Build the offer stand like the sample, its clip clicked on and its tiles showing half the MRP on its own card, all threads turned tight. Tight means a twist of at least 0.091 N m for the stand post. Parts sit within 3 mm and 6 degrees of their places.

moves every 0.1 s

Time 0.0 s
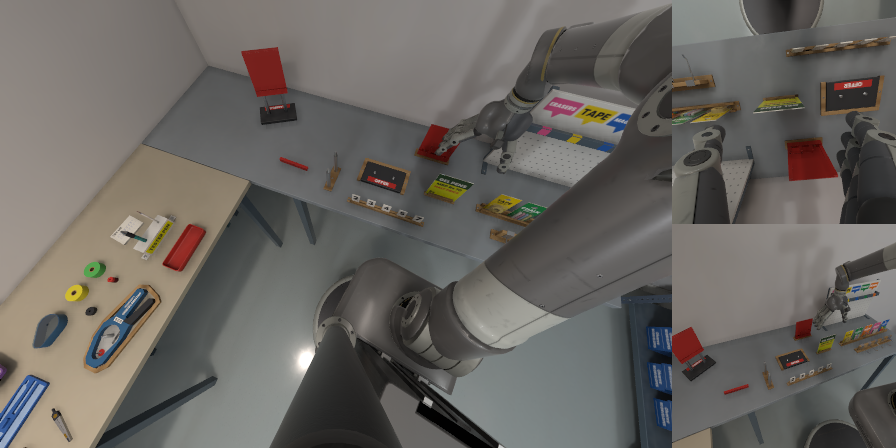C569 R602640356500600500413500549152t500408676i530590678m500590678r470590678e568528274

Rt500501500i500499500m500499500r500499500
R492502501t500509500i500491500m500491500r500491500
R481505502500499501500t500512500i500488500m500488500r500488500
R467508503t500511499i500489499m500489499r500489499
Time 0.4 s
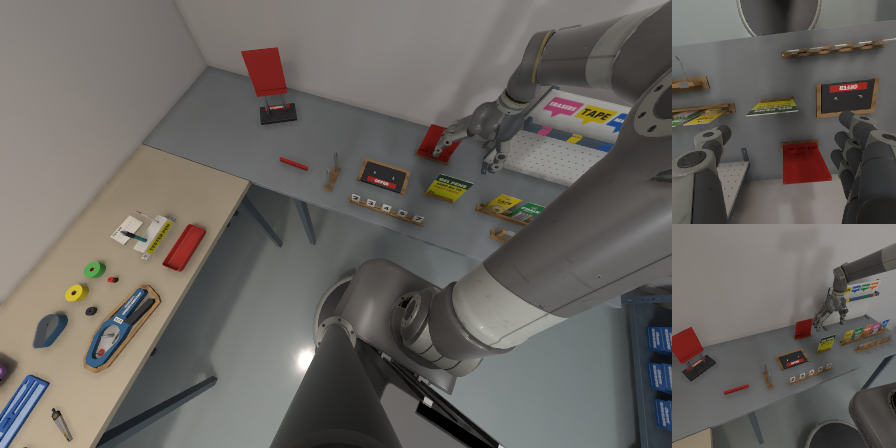C569 R598642357499600500412499548143t500416677i530581679m500581679r470581679e567528274

R457510505501498501500t500508499i500490499m500490499r500490499
R452512505501498501500t500507500i500489500m500489500r500489500
R450513505501498501500t500506500i500488500m500488500r500488500
R449513505501498502500t500507500i500488500m500488500r500488500
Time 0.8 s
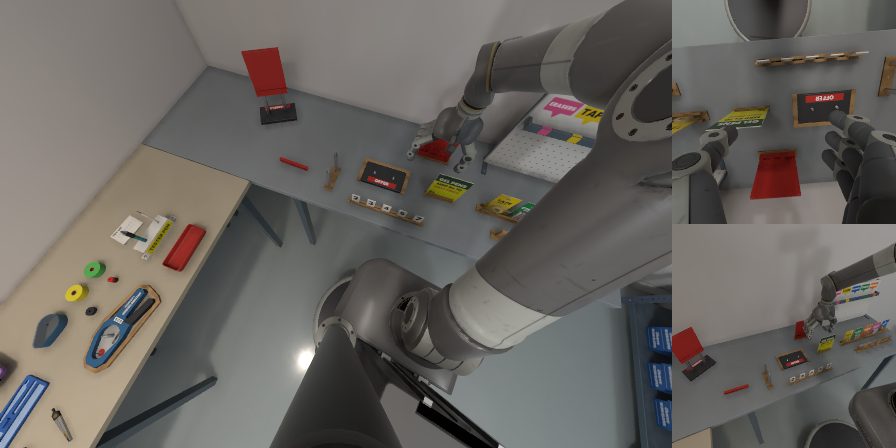C569 R574648359498600501411498545117t500426676i530566678m500566678r470566678e563527274

R449512505500498502500t500508499i500488500m500488500r500488500
R450512505500497502500t500508499i500488500m500488500r500488500
R450513506501497502500t500509500i500488500m500488500r500488500
R450513506501498502500t500510500i500488500m500488500r500488500
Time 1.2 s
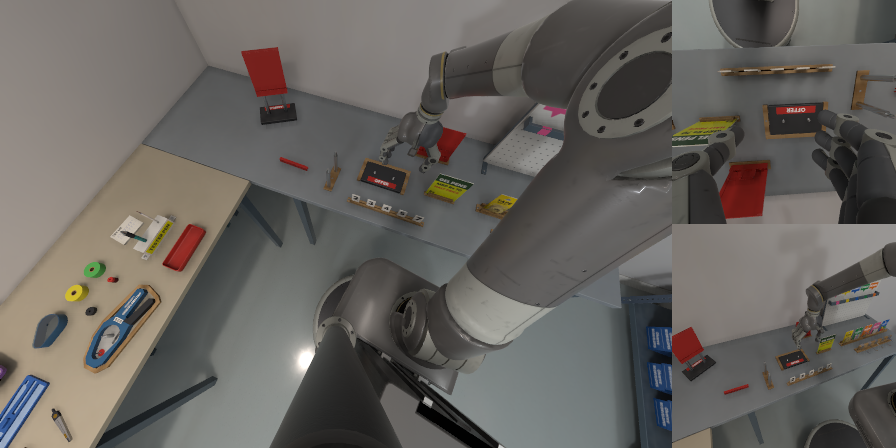C569 R554653361496600501410496542096t500434676i530553678m500553678r470553678e558528278

R449512505501498502500t500511500i500488500m500488500r500488500
R449512505501498502500t500511500i500488500m500488500r500488500
R450513505501498502500t500511500i500488500m500488500r500488500
R450513505501498502500t500510500i500488500m500488500r500488500
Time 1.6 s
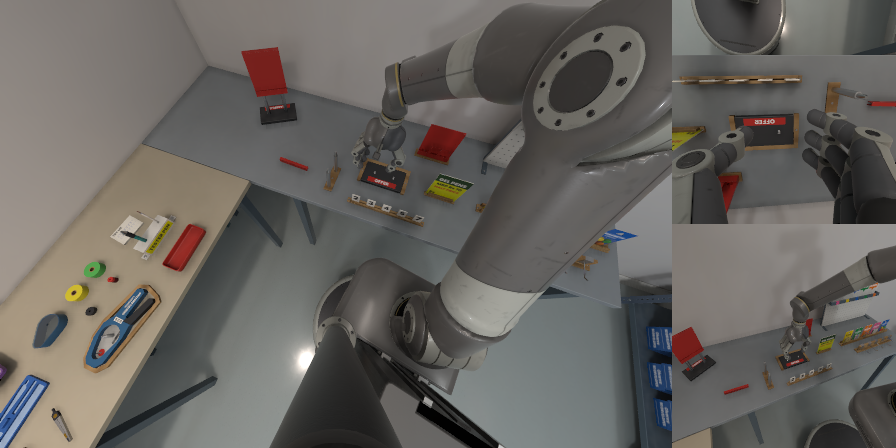C569 R529659363493600502408493539066t500447676i530537678m500537678r470537678e553531284

R450512506501498502500t500512500i500488500m500488500r500488500
R450512505501497502500t500512500i500494500m500494500r500494500
R451513505t500512500i500495500m500495500r500495500
R453514505502498502500t500512500i500496500m500496500r500496500
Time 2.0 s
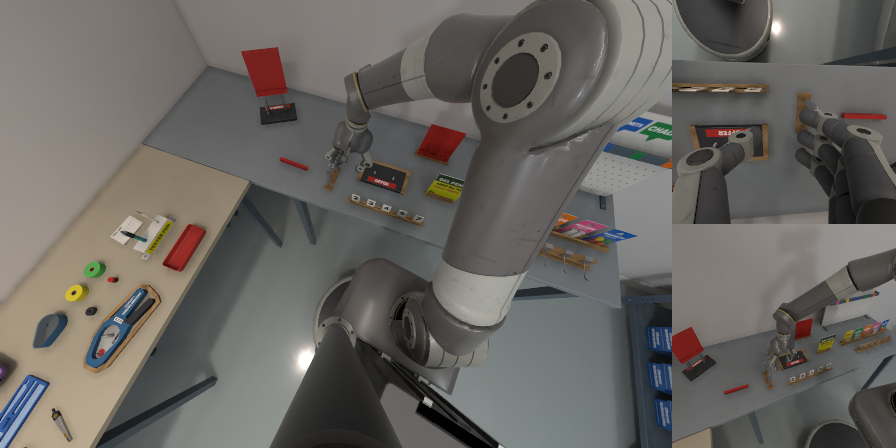C569 R506665365491600502407491536044t500460676i530528678m500528678r470528678e546535291

R456517505t500512500
R466519503501499501500t500501500i500499500m500499500r500499500
R477521502501499501500t500509497i500494498m500494498r500494498
R489521501t500505500i500499500m500499500r500499500
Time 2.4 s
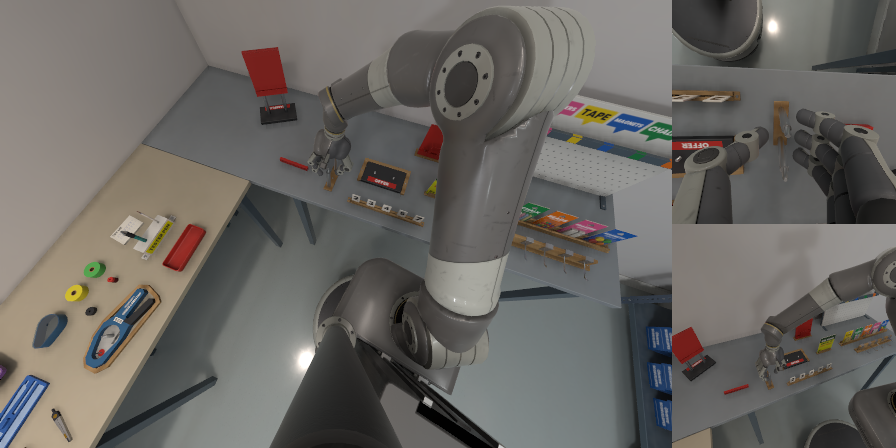C569 R493674367490599504407489535031t500469675i530523677m500523677r470523677e540541299

R497519501t500510498i500496499m500496499r500496499
R500518500t500519494i500492498m500492498r500492498
R500516499t500502500i500499500m500499500r500499500
R500511499t500496502i500505501m500505501r500505501
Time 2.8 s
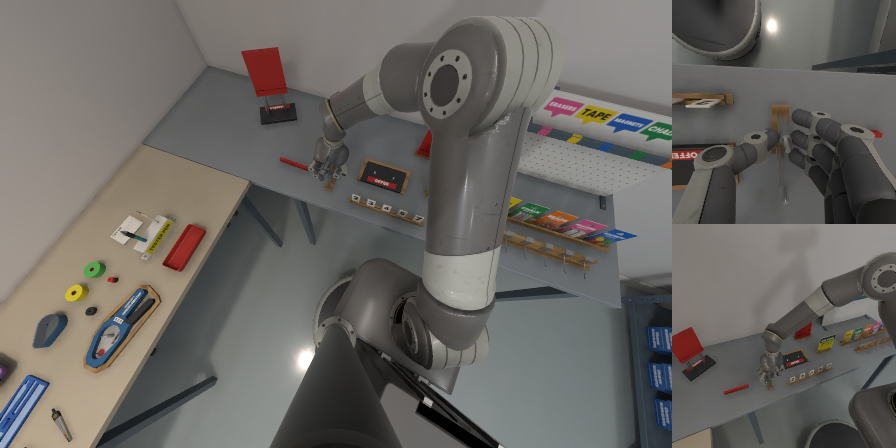C569 R492681367490599504407489535014t500481672i530518676m500519676r470518676e538545303

Rt500491504m500507502
R501500500i500504501m500504501r500504501
hold
Rt500499500
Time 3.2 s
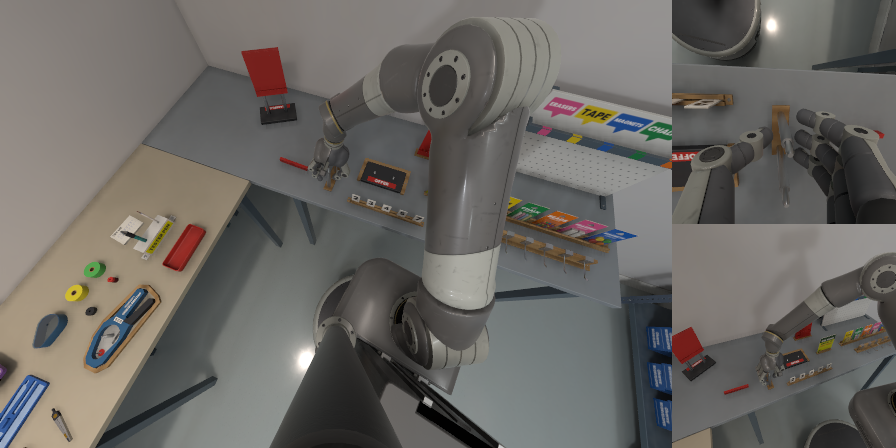C569 R492682367490599504407489535029t500473676i530525678m500525678r470525678e538545303

R500500500
hold
hold
hold
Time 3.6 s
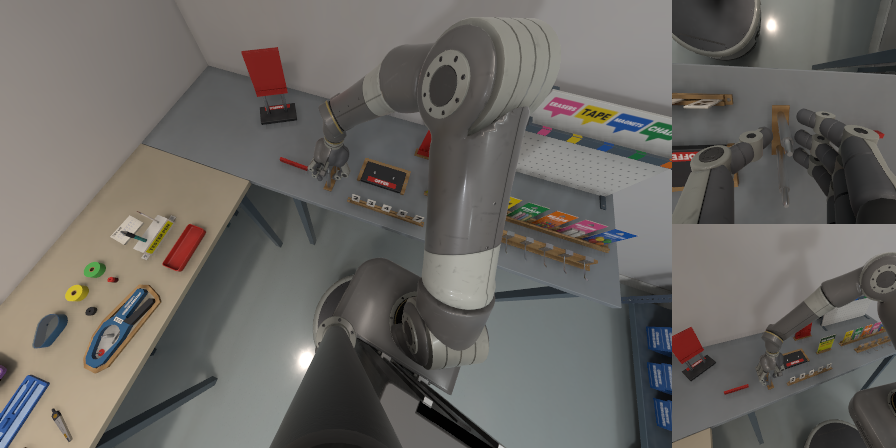C569 R492682367490599504407489535029t500473676i530525678m500525678r470525678e538545303

hold
hold
Rt500501500m500499500
R500500500500499500500t500505500i500495500m500495500r500495500
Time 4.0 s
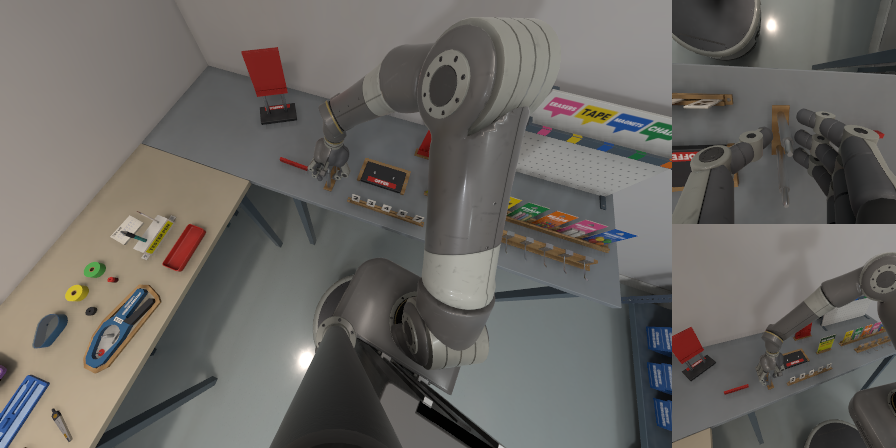C569 R492682367490599504407489534028t500473676i530525678m500524678r470525678e538545303

hold
Rt500505500i500495500m500495500r500495500
R500499500t500505500i500495500m500495500r500495500
Rt500505500i500495500m500495500r500495500
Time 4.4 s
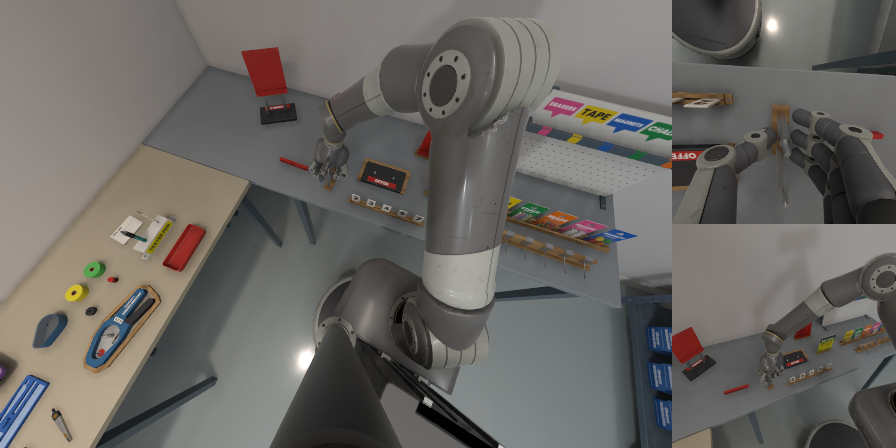C569 R492682367490599504407489534016t500479676i530518678m500518678r470518678e538545303

Rt500505500i500495500m500495500r500495500
Rt500501500i500495500m500499500r500495500
Ri500495500r500495500
Ri500495500r500495500
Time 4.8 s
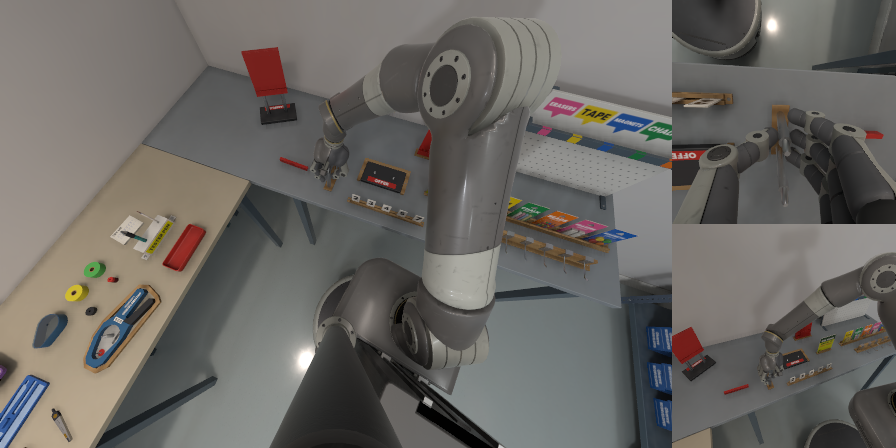C569 R492682367490599504407489534014t500480676i530513678m500518679r470513678e538545303

Ri500495500r500495500
Ri500495500r500495500
Rt500505498i500499499m500496499r500499499
Rt500509496i500498498m500494498r500498498
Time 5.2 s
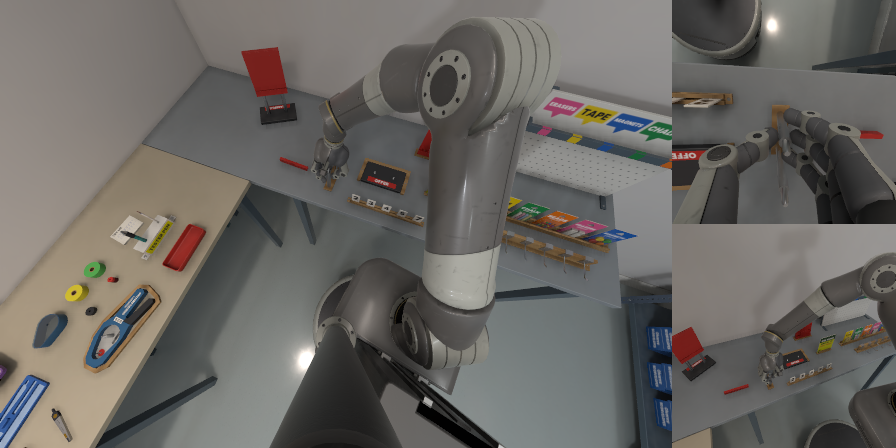C569 R492682367490599504407489534013t500481676i530508678m500517679r470508678e538545303

Rt500512495i500497498m500492497r500497498
Rt500511496
R500499500m500491497
hold
